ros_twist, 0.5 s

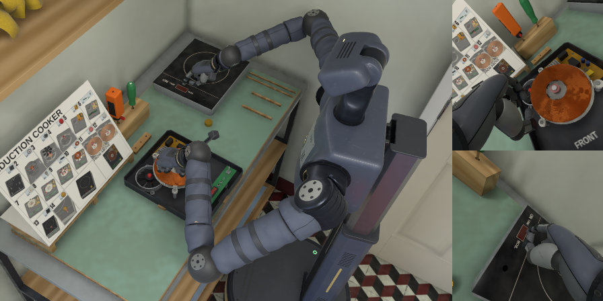R 542 -396 903, 0 0 -100, 98 -21 0, 0, tips 33 78 95, 29 109 122, 5 40 64, -10 38 59, -22 37 54. L 503 40 952, -1 0 -100, -93 37 1, 8, tips 18 -31 106, 18 -64 107, 6 -44 74, -10 -40 66, -21 -39 59. Base. Camera 210 910 2253, 9 -61 -79, -96 -25 8

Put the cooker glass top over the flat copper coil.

right_twist: {linear: {x: -0.031, y: -0.083, z: 0.011}, angular: {x: 0.08, y: 0.09, z: -0.43}}
right_gripper: {position: 0.000}
right_thumb: {thumb_x: 0.000, thumb_y: 0.000, thumb_z: 0.000}
right_index: {index_x: 0.000, index_y: 0.000, index_z: 0.000}
right_middle: {middle_x: 0.000, middle_y: 0.000, middle_z: 0.000}
right_ring: {ring_x: 0.000, ring_y: 0.000, ring_z: 0.000}
right_little: {little_x: 0.000, little_y: 0.000, little_z: 0.000}
left_twist: {linear: {x: 0.000, y: 0.000, z: 0.000}, angular: {x: 0.00, y: 0.00, z: 0.00}}
left_gripper: {position: 0.008}
left_thumb: {thumb_x: 0.000, thumb_y: 0.000, thumb_z: 0.000}
left_index: {index_x: 0.000, index_y: 0.000, index_z: 0.000}
left_middle: {middle_x: 0.000, middle_y: 0.000, middle_z: 0.000}
left_ring: {ring_x: 0.000, ring_y: 0.000, ring_z: 0.000}
left_little: {little_x: 0.000, little_y: 0.000, little_z: 0.000}
cmd_vel: {linear: {x: 0.000, y: 0.000}, angular: {z: 0.000}}
